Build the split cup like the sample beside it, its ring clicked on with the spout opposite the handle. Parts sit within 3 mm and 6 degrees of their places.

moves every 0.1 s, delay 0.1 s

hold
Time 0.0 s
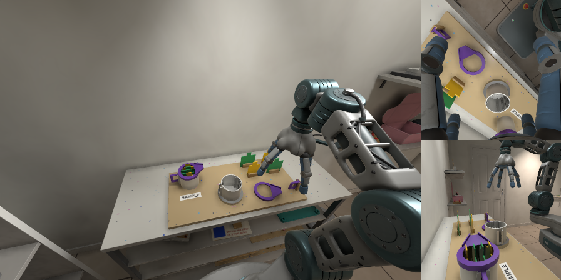C536 R565599343500600500402500479160t500407658i593500658m500593658r407500658e569557274

Ri503500499r497500499
Ri511500495r489500495
Ri518500490r482500490
Ri521500487r479500487
hold
Ri513500491r487500491
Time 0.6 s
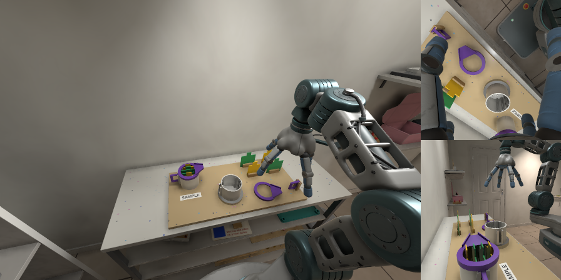C536 R565599343500600500402500479160t500407658i614500646m500593658r386500646e569557274

Ri508500494r492500494
Ri507500494r493500494
Rt500501500i504500496m500499500r496500496
R503504502500504500500t500512500m500488500
R509510506500510500500
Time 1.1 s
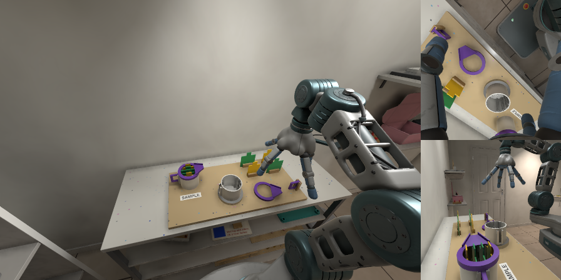C536 R566599343500600500402500481160t500410658i623500639m500591658r377500639e569557275

R513514510500515500500t500511500m500489500
R515516511500517500500t500510499m500490499
R515517511500518500500t500511500m500489500
R515517510500519500500t500511500m500489500
R514516511500519500500t500512500m500489500
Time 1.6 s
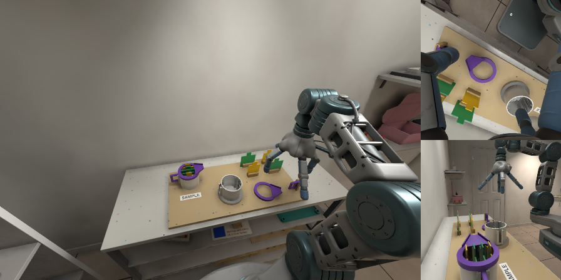C536 R573608348500600500401500512125t500429658i624500638m500573658r376500638e569556278

R514515510501519499500t500511500m500489500
R513515510501519499500t500511500m500489500
R513516509500519500500t500512500m500489500
R513516510500519500500t500512500m500489500
R513516510500519500500t500512500m500489500
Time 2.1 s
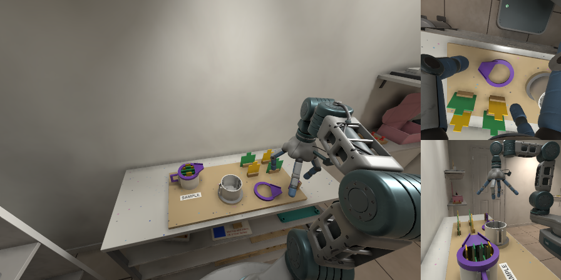C536 R581616354500600500411500546091t500447658i624500638m500557658r376500638e569556283

R513515509501519500500t500512500m500488500
R512515509501519500500t500512500m500488500
R512515509500519500500t500513500m500487500
R513515509500519500500t500513500m500487500
R513516510500519500500t500513500m500487500
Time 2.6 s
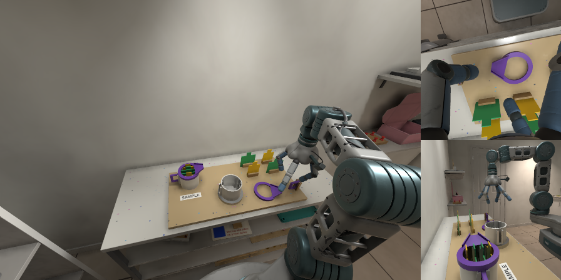C536 R587624359500600500433500574055t500466658i624500638m500540658r376500638e569556289

R513517509500519500500t500506500m500487500
R513517509500519499500t500506500m500492500
R513518509501519499500t500512495i499500501m500482493r501500501
R512519510501518500500t500503499i500500499m500495499r500500499
R512521509500518500500t500512494i498500501m500481491r502500501
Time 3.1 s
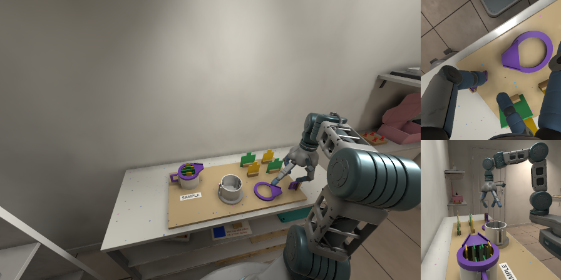C536 R594634364500600500463500593022t500480655i623500639m500521655r377500639e571556297

R511521508500516500500t500497502i501500499m500503502r499500499
R508520506500511500500t500507497i498500502m500489495r502500502
R505515503501506500500t500492504i501500499m500509505r499500499
R502509502
R500504500t500493503
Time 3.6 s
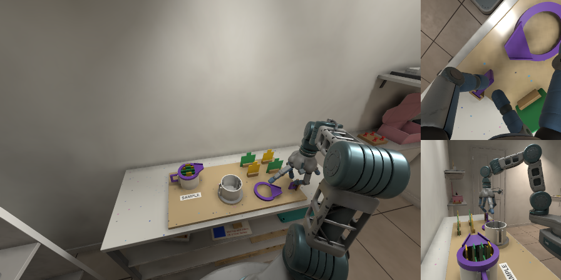C536 R598643366499600500480500598022t500478657i623500639m500520656r377500639e573557302

Ri501500499r499500499
hold
hold
R501505500t500505500m500495500
R501511500500499500500
R500512500t500505500m500495500
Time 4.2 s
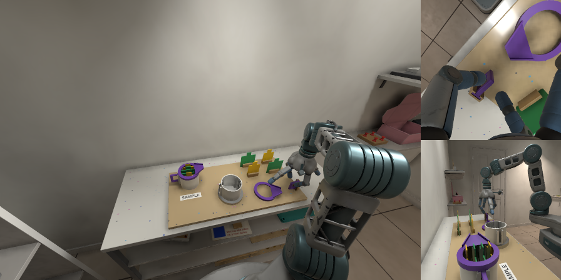C536 R598645366500600500480499598025t500478658i624500638m500522658r376500638e574558302

R500510500t500505500m500495500
R500506500t500505500m500495500
R500503500t500505500m500495500
Rt500505500m500494500
Rt500505500m500494500
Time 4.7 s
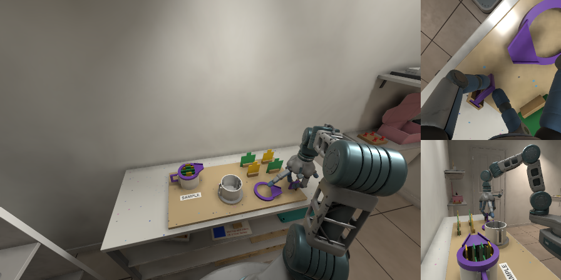C536 R598649366500600500479500598010t500486658i624500638m500515658r376500638e574558303

Rt500505500m500494500
R500498500t500504497i500500501m500493496r500500501
R500491500t500511492i498500502m500482488r502500502
R500481501t500518488i494500505m500472480r506500505e500499494
R500472500t500519488i493500506m500472480r507500506e500499493
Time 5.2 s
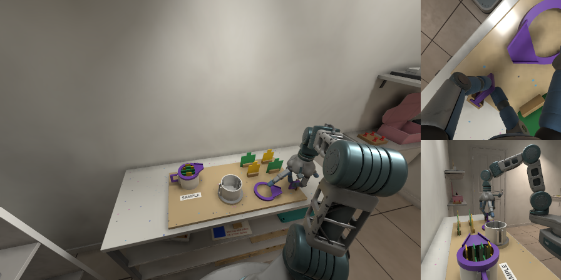C536 R598646366500600501479499598004t500488657i623500639m500511657r377500639e574557302

R500468500i493500505r507500505e498499493
R498467500i493500505r507500505e496498494
R493468499i493500505r507500505e494498495
R476474498i493500505r507500505e490497491
R459481496i493500505r507500505
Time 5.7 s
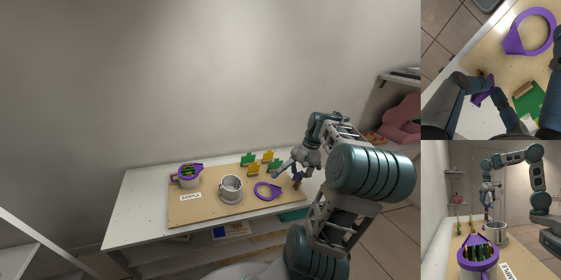C536 R596629366500600501479499598003t500489656i613500647m500511657r387500647e571556298

R448487494i493500504r507500504
R446491494499500500500i493500504r507500504
R445493495i492500504r508500504
R445494495
R445495494i495500503r505500503
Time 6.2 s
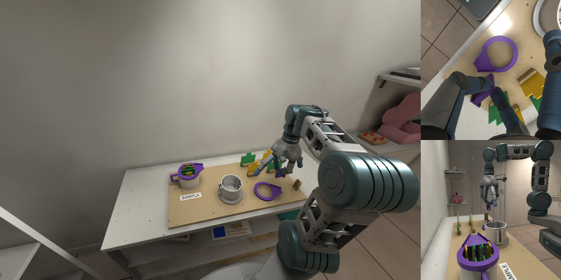C536 R569623364500600500479500598003t500489656i602500653m500511657r398500653e563556291

R445496494i496500502r504500502
R445497495
R444498495
R445499494e494500508
R445499495
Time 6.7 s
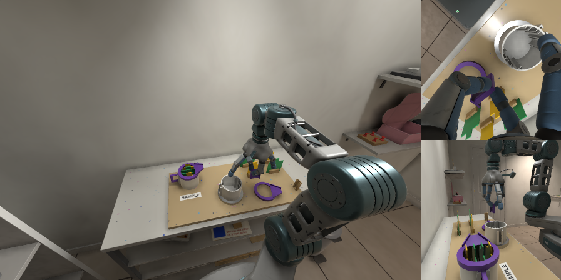C536 R539622361500600500479500598003t500489656i598500655m500511657r402500655e559556292

R446501495
R445503495500500500500
R446506494
R450508495
R462512497
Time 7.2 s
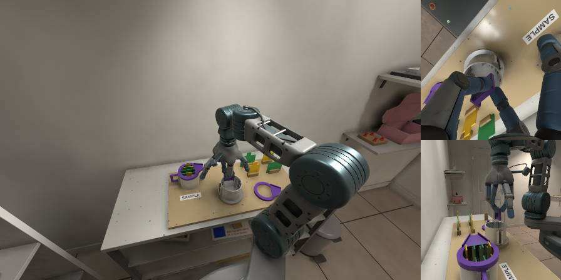C536 R510623358501600500480500598003t500489656i597500655m500511657r402500655e550556300

R477513498
R490510499
R497506500
R500503500
hold
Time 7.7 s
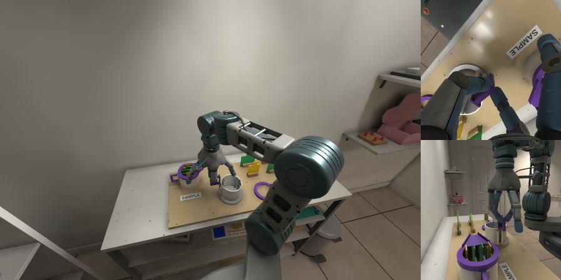C536 R501628357501600500480500598003t500489656i597500655m500511657r402500655e547556302

R501500500
hold
hold
R503502501
R505504501
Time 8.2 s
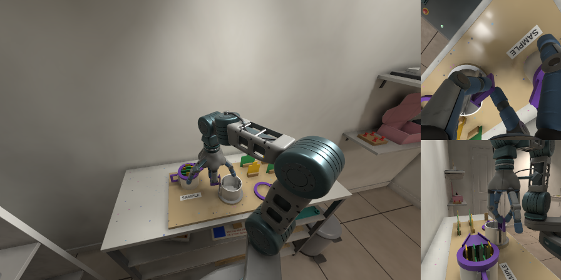C536 R502629357500600500479500598003t500489656i597500655m500511657r402500655e548556302

R505505501
R502504501t500517490m500472480
R501504500
R501505500
R500507500
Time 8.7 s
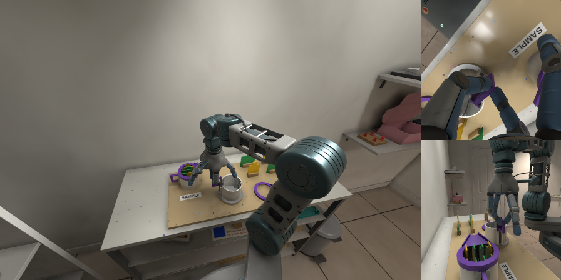C536 R503631357500600500479500598003t500489656i597500655m500511657r402500655e548556302

R500509500
R500515499
R501520498
R500522499
R500521500
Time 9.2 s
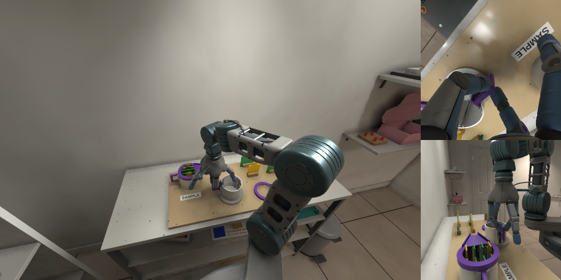C536 R503640357500600500480500598003t500489656i597500655m500511657r402500655e547556303

R500516500
R501510499
hold
R500501500
hold
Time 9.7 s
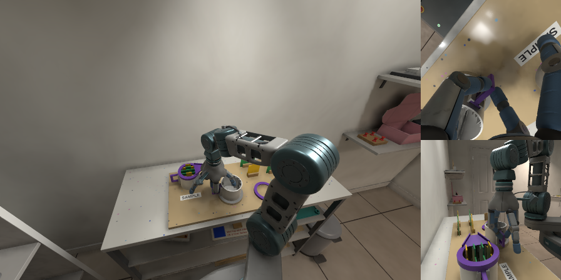C536 R503645357500600500479500598003t500489656i597500655m500511657r402500655e546556304

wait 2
Rt500509495m500485491
R500500500t500499500m500499500
Rt500498500m500502500
R500498500t500496500m500504500
R500490500t500493500i508500496m500509500r492500496
R501481501t500492500i514500492m500509500r486500492
R503475502t500495500i519500488m500506500r481500488
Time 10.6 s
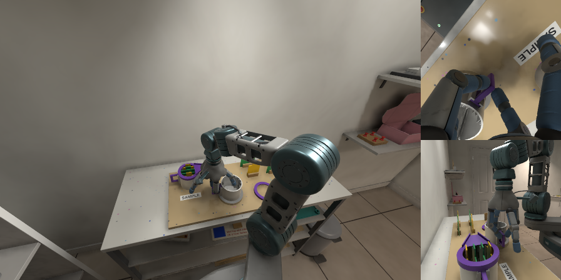C536 R503640357500600500479500598019t500481657i603500653m500519657r397500653e547556303

R506473507i517500489r483500489
R517479519t500500501i513500491r487500491
R529486530i509500493r491500493
R536492537
R537493538
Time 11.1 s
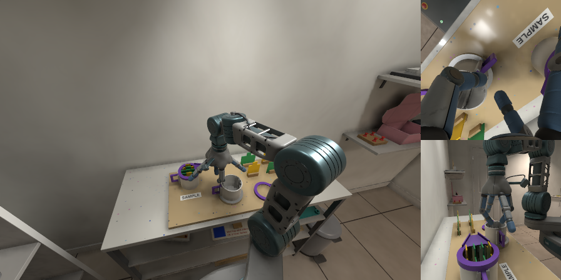C536 R512631366500600500479500598023t500479658i622500640m500521657r378500640e548556305

R537495538
R538496539i501500499r499500499
R537496539
R537497538e507508528
R537498538
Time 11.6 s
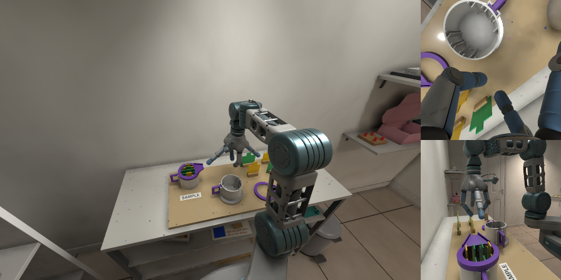C536 R532628386500600499479501598023t500479658i624500638m500521657r376500638e549558319

R537500538
R536502538
R534505536
R526508528
R515510518
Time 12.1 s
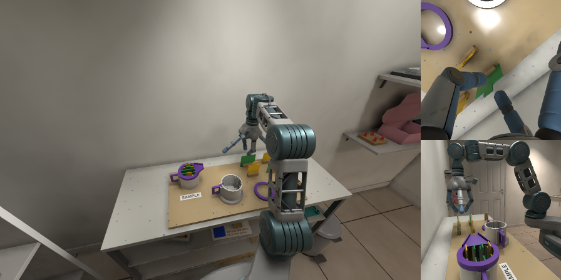C536 R552629406500600499480501598023t500479658i624500638m500521657r376500638e553565335

R505508508
R501505503
R500502500
hold
hold
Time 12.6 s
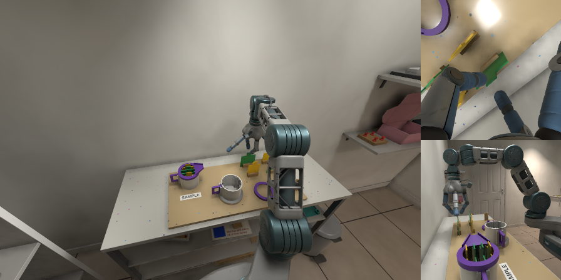C536 R554632409500600500479500598023t500479658i624500638m500521657r376500638e554566337

hold
R499506500t500506499m500496500
R498511499500501500500
R499513500t500505500m500496500
R500510500t500504500m500495500
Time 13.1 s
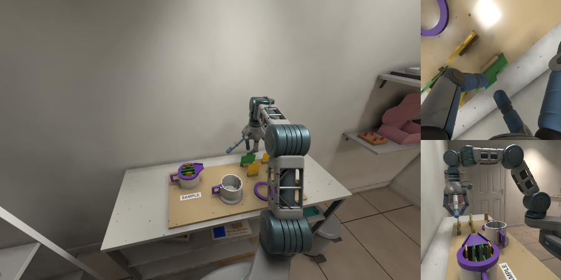C536 R554635409500600500480500598015t500484657i624500638m500518657r376500638e554566337

R500506500t500504500m500495500
R500503500t500505500m500495500
Rt500505500m500495500
Rt500505500m500495500
Rt500505500m500495500
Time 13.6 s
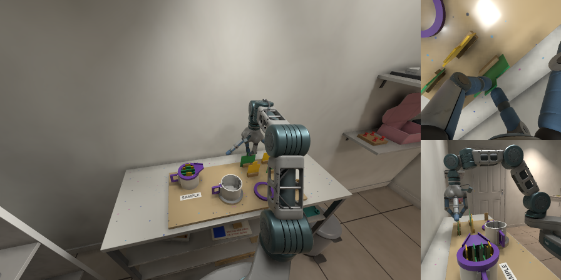C536 R554637409500600500480500598002t500490657i624500638m500512657r376500638e554566337

R500498500t500501500m500499500
R500490500t500505496i499500501m500491494r501500501
R499480500t500511493i496500504m500482489r504500504
R499470498t500514491i493500506m500478485r507500506
R498463496i493500506r507500506
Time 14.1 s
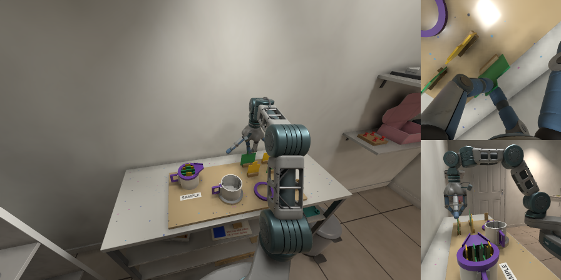C536 R554632409500600500480500598000t500492657i622500640m500509657r378500640e553565336

R492459486i493500506r507500506
R485459475i493500505m500480487r507500505
R479466464i493500505r507500505
R476475458
R474483454i493500504r507500505e500487458
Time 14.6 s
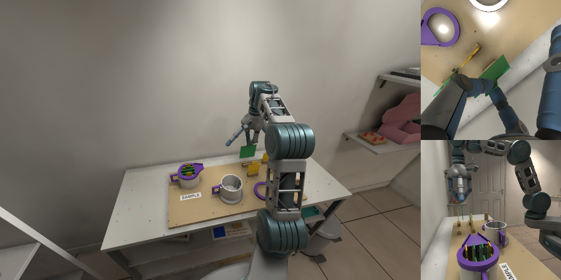C536 R547612397500600501480499598000t500493656i611500648m500509657r389500648e550559323

R472489452
R472495451i494500504
R471500451i494500503r499500499
R472505452
R474509455
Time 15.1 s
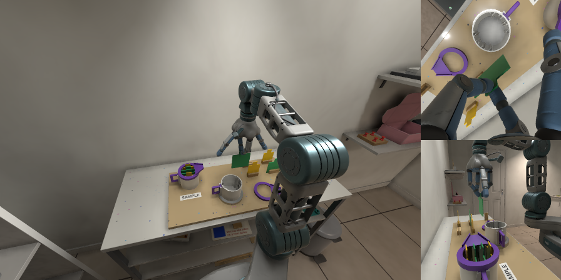C536 R532608372500600501480499598000t500493656i603500654m500509657r394500652e552556301

R480513466i497500502r501500500
R487515478i496500502r503500502
R494512490
R498507497i499500500r505500502
Ri499500500r501500501
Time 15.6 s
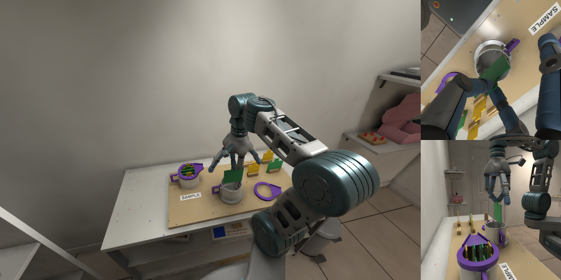C536 R525614359500600500480500598000t500493656i598500656m500509657r395500652e554556293

R500501500
Rr502500501
Rr498500499
hold
Rr498500499
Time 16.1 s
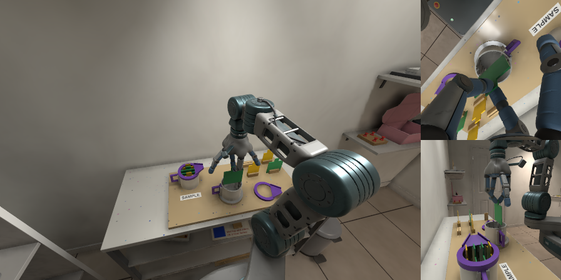C536 R525614359500600500480500598000t500493656i597500656m500509657r394500652e554556293

Rr498500498
R500502501r497500498
R501504502
R501505501
R501505500
R500505500
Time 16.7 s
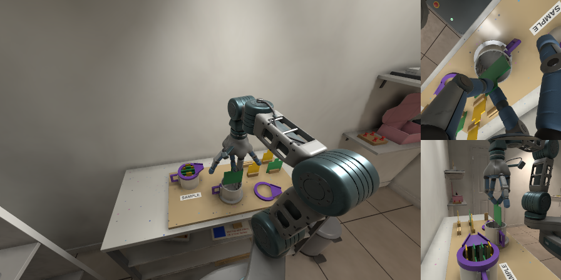C536 R525616359500600500480500598000t500493656i597500656m500509657r392500651e554556294

R500506500
R500510500
R500516499
R500524498
R500530498
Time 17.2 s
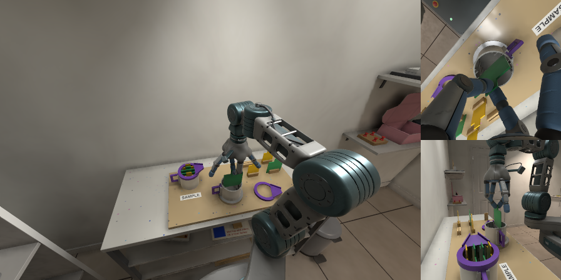C536 R525622359500600500480500598000t500493656i597500656m500509657r391500651e554556293

R500530498
R500527499
R500521499
R500514500
R500507500
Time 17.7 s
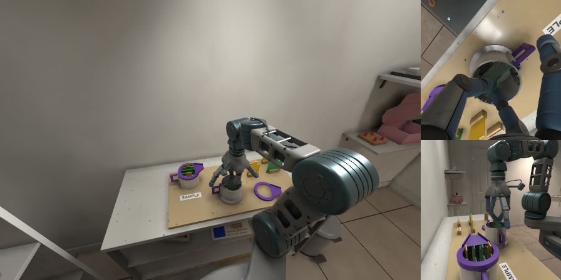C536 R525636358500600500480500598000t500493656i597500656m500509657r391500651e554556294

hold
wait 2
R500500500t500507496m500489494
R500499500t500499500m500501500
R500497500t500498500m500502500
R500494500t500496500m500504500
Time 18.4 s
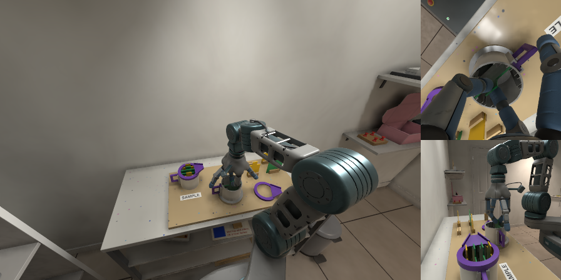C536 R525637358500600500480500598001t500491657i597500656m500511657r391500651e554556294

R500487500t500489500i508500496m500510500r496500497
R502480502t500488500i515500492m500511500r493500495
R511479510t500492500i515500491m500507500
R522483520t500497501i514500491r494500495
R532489530i514500490r494500495
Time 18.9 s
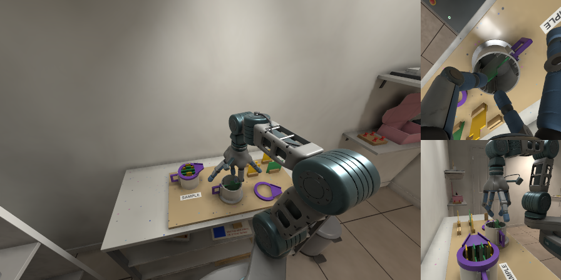C536 R529628363500600500480500598022t500479657i612500648m500520657r385500646e554556295

R537494536500500500500r494500495
R540497539i508500493m500500501r493500494
R541499539
R541500539
R540500539r498500498
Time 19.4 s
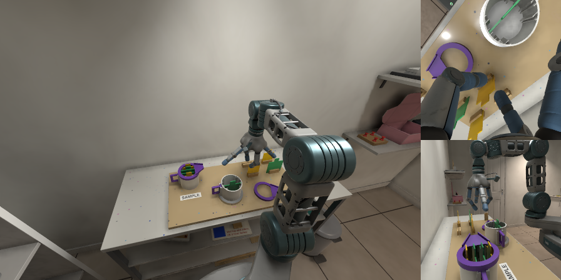C536 R550626382500600499480501598022t500479658i623500639m500521658r377500639e554556311

R540501539
R540502539
R540503539
R540504539501499500500
R539506539
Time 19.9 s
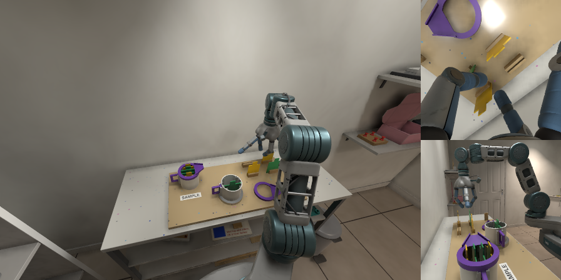C536 R572627403499600499479501598022t500479658i624500638m500521658r376500638e561564332

R537508537e519529539
R528510529
R518510519
R507506510
R502503505e496502504
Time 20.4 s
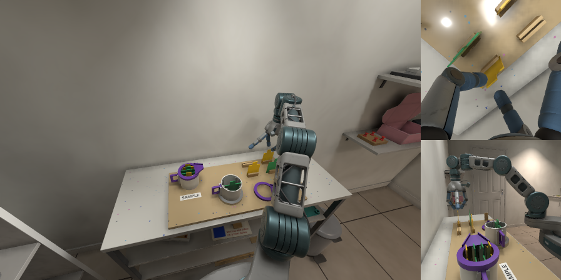C536 R585632415500600500479500598022t500479658i624500638m500521658r376500638e567575346

R501502502e496500501
R499501501e497500500
Re499500499
hold
hold
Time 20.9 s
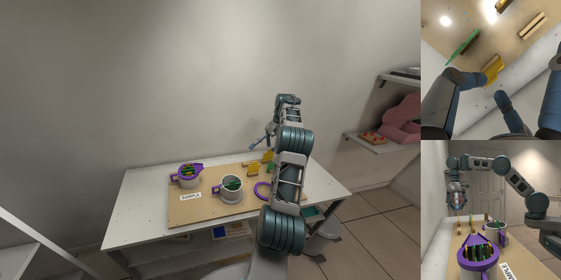C536 R585632415500600500479500598022t500479658i624500638m500521658r376500638e565574346

hold
R499505500t500506500m500494500
R499510500500501500500
R499512500t500506500m500494500
R500510500t500506500m500494500
